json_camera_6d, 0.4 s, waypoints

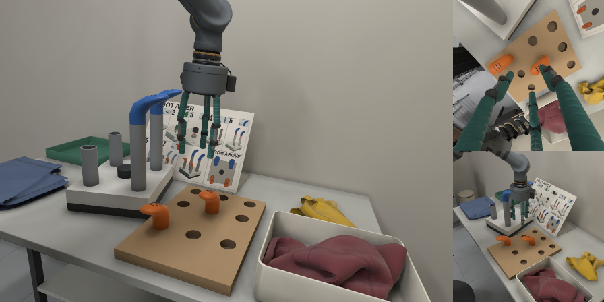R -69 -7 678, -12 94 31, 18 -29 94, 66. Base. Camera 430, 8 -95 -30
{"arm": {"position": [-0.069, -0.007, 0.678], "rotation": [-0.977, -0.167, 0.133, 0.178, -0.291, 0.940], "gripper": 0.066}, "base": [0.000, 0.000, 0.000]}

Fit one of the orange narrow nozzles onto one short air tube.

{"arm": {"position": [-0.037, 0.075, 0.746], "rotation": [-0.946, -0.170, 0.277, 0.315, -0.267, 0.911], "gripper": 0.066}, "base": [0.000, 0.000, 0.000]}
